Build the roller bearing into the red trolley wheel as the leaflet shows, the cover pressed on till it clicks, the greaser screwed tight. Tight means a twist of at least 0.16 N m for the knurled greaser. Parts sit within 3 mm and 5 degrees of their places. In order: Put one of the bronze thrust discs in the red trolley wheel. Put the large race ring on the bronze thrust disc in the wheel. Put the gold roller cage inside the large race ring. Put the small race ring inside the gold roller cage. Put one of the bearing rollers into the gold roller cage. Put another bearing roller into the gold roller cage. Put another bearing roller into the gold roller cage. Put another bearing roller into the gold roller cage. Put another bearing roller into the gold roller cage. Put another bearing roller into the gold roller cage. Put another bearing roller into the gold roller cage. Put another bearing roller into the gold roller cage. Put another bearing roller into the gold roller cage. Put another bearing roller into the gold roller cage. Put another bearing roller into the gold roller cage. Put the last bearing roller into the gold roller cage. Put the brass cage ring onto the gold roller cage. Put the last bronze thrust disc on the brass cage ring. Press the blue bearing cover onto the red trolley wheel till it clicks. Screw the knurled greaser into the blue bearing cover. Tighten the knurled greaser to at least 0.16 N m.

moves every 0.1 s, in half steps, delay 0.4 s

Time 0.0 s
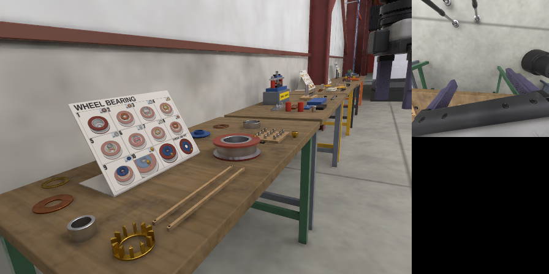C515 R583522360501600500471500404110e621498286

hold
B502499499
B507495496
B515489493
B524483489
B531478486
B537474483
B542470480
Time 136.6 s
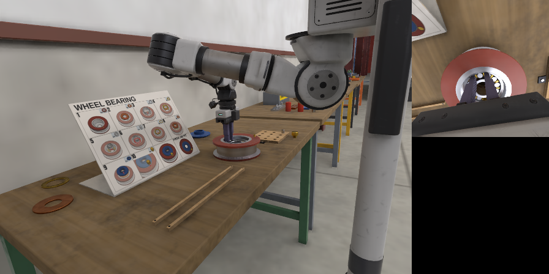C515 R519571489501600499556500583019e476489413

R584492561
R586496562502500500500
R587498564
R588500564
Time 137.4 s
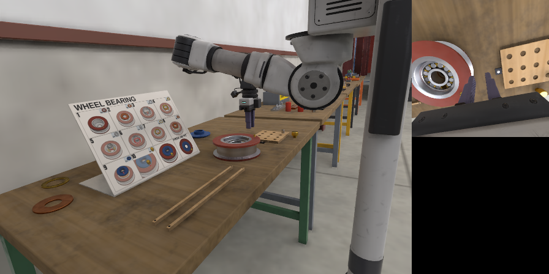C515 R544564508500600499556501583023e488487439

R586506562
R584510562
R582516561
R577528558
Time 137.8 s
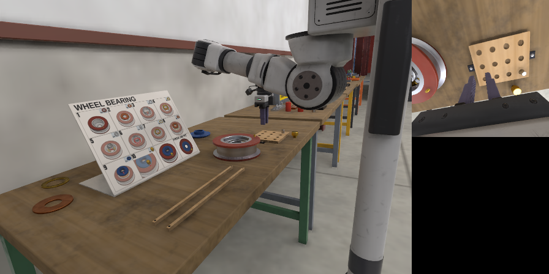C515 R564564522500600499556501583023e501489456

R563536546
R539544529504500499500
R517534515
R503518505502500500500
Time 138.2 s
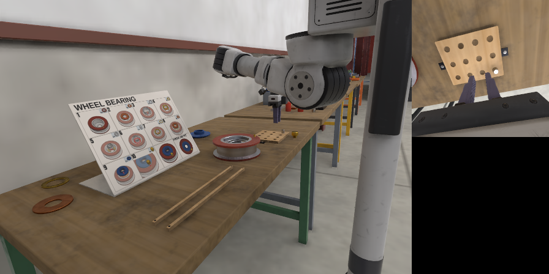C515 R582567535500600499556501583023e519494469

hold
R500500500
hold
R500504500
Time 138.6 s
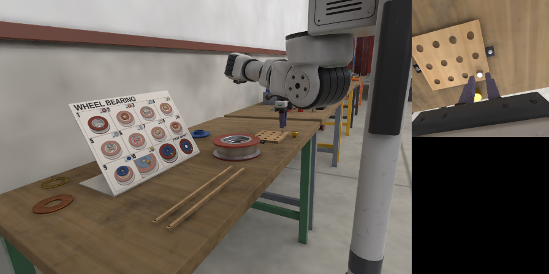C515 R589575541500600500556500583023e529500475

R498510498
R497516496
R498522498
R498520500
hold
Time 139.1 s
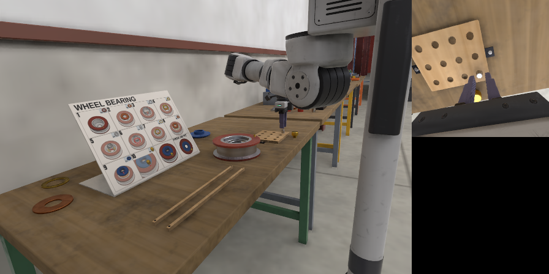C515 R589575541500600500556500583023e529500475

R500502500
R500500500500500500487
hold
hold
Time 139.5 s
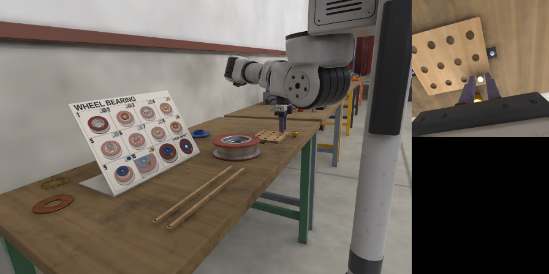C515 R589579540500600500556500583023e528502475

hold
hold
hold
R500496500500500500497
R500472500500500500497
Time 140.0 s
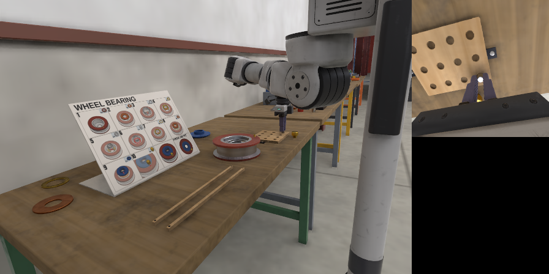C515 R589579540500600500556500583013e528502475

R500446498500500500497
R489434488500500500497
R476436474500500500506
R456448452
R439460433
R427476423
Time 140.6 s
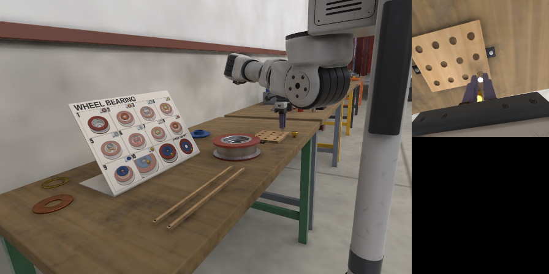C515 R589574540500600500556500583013e528499475

R424486419498500500500
R422494418e419482431
R422498416e422488426
R422502416e427490421
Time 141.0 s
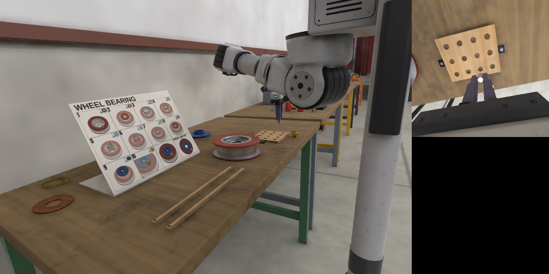C515 R580562531500600501556499583013e517491467

R422502416498500500500e432490416
R422502416
R422502418
R422506418
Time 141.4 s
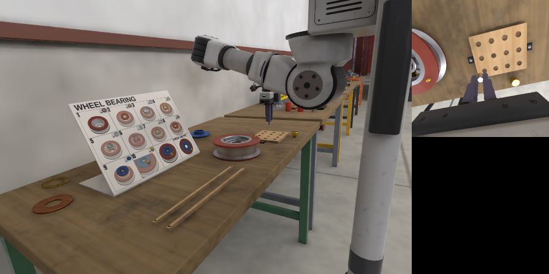C515 R564560514500600501556499583013e499486452

R424510417
R432516426498500500500
R445522440
R467528466
